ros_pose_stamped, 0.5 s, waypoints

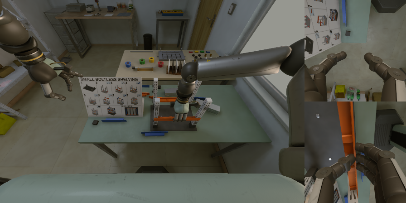R 438 -153 892, -13 -1 -99, -99 -2 13, 0, tips 0 -8 144, 23 7 146, 0 6 146, -23 6 147. L 432 370 1120, -1 0 -100, -100 5 1, 34, tips 0 27 145, 23 -102 129, 0 -25 146, -23 -101 131. Base. Head 0 52. Camera 128 1 1443, 62 0 -79, 0 -100 0
right_pose: {position: {x: 0.4377, y: -0.1525, z: 0.8918}, orientation: {x: 0.713, y: -0.698, z: -0.045, w: 0.048}}
right_gripper: {position: 0.0000}
right_thumb: {thumb_x: 0.0000, thumb_y: -0.0078, thumb_z: 0.1437}
right_index: {index_x: 0.0230, index_y: 0.0067, index_z: 0.1458}
right_middle: {middle_x: 0.0000, middle_y: 0.0062, middle_z: 0.1462}
right_ring: {ring_x: -0.0230, ring_y: 0.0056, ring_z: 0.1465}
left_pose: {position: {x: 0.4322, y: 0.3703, z: 1.1197}, orientation: {x: 0.691, y: -0.723, z: -0.002, w: 0.005}}
left_gripper: {position: 0.0339}
left_thumb: {thumb_x: 0.0000, thumb_y: 0.0268, thumb_z: 0.1445}
left_index: {index_x: 0.0230, index_y: -0.1024, index_z: 0.1292}
left_middle: {middle_x: 0.0000, middle_y: -0.0248, middle_z: 0.1461}
left_ring: {ring_x: -0.0230, ring_y: -0.1006, ring_z: 0.1310}
base: {forward: 0.0000, left: 0.0000, turn_left: 0.000}
head: {pan: -0.001, tilt: 0.901}

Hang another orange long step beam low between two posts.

right_pose: {position: {x: 0.4390, y: -0.1524, z: 0.8683}, orientation: {x: 0.714, y: -0.698, z: -0.045, w: 0.048}}
right_gripper: {position: 0.0005}
right_thumb: {thumb_x: 0.0000, thumb_y: 0.0236, thumb_z: 0.1219}
right_index: {index_x: 0.0230, index_y: -0.0108, index_z: 0.1372}
right_middle: {middle_x: 0.0000, middle_y: -0.0133, middle_z: 0.1358}
right_ring: {ring_x: -0.0230, ring_y: -0.0131, ring_z: 0.1362}
left_pose: {position: {x: 0.4329, y: 0.3703, z: 1.1194}, orientation: {x: 0.691, y: -0.723, z: -0.002, w: 0.005}}
left_gripper: {position: 0.0343}
left_thumb: {thumb_x: 0.0000, thumb_y: 0.0261, thumb_z: 0.1444}
left_index: {index_x: 0.0230, index_y: -0.1026, index_z: 0.1289}
left_middle: {middle_x: 0.0000, middle_y: -0.0251, middle_z: 0.1462}
left_ring: {ring_x: -0.0230, ring_y: -0.1030, ring_z: 0.1286}
base: {forward: 0.0001, left: 0.0001, turn_left: 0.000}
